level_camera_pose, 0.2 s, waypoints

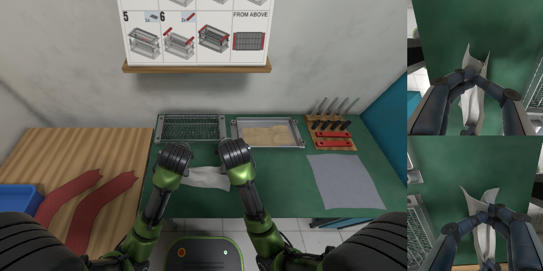R 85 669 320, 0 100 0, 0 0 -100, 0, tips 0 13 137, 12 22 145, -12 17 144. L -76 670 304, 0 100 -1, 3 1 100, 0, tips 0 5 141, 12 -7 144, -12 -6 145. Base. Head 0 55. Camera 1573, 0 82 57, 100 0 0
R521667330500600500500500400000t500500500i500500500m500500500 L481667326500600499503501600000t500500500i500500500m500500500 B500500500 E500500

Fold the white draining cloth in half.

R521663331500600500500500400000t500506496i500487496m500494498 L481664326500600499502501600000t500487493i500511495m500514493
